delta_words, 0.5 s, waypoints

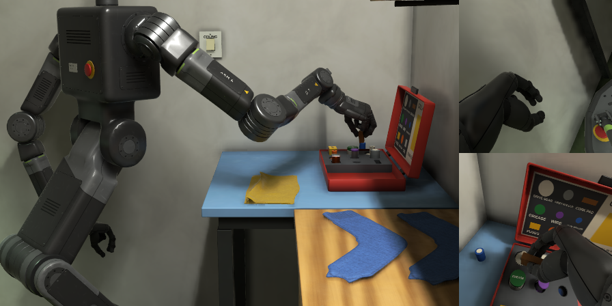R 389 376 1922, 19 91 37, 97 -11 -23, 10, tips 15 35 124, 24 59 125, 7 59 125, -10 42 56, -22 41 51. L -434 786 2050, 18 96 21, -63 28 -72, 16, tips 15 -31 124, 23 -62 125, 7 -63 125, -10 -40 66, -21 -39 59. Base. Camera 1274, -1 22 98, 100 2 0

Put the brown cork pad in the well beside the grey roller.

R right 24 down 16 near 94 tipnear 4 ccw 10 tipright 5 close 10t501510497i499495498m500494497r500502499l500500500 L right 0 open 1t500500501i500500499m500499500r500500500l500500500 B500500500
